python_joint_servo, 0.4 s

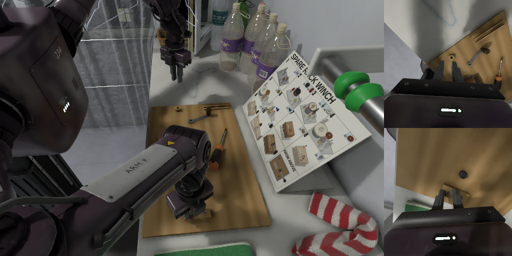R joints 114 47 -129 115 -64 6 -145, 428 -222 42, 0 0 -100, 88 48 0, 20. L joints 141 54 -139 121 -72 21 18, 415 271 156, 0 0 -100, 76 -65 0, 19. Torso joints 722. Base. Camera 411 -460 626, 6 69 -72, 100 -9 0
right.servo_j([1.988, 0.815, -2.258, 2.003, -1.118, 0.096, -2.528])
right.gripper.move(0.020)
left.servo_j([2.469, 0.934, -2.430, 2.107, -1.250, 0.374, 0.311])
left.gripper.move(0.019)
torso.move(0.722)
base.move(0.000, 0.000, 0.000)

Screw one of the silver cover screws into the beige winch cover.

right.servo_j([1.993, 0.817, -2.256, 2.006, -1.122, 0.100, -2.526])
right.gripper.move(0.000)
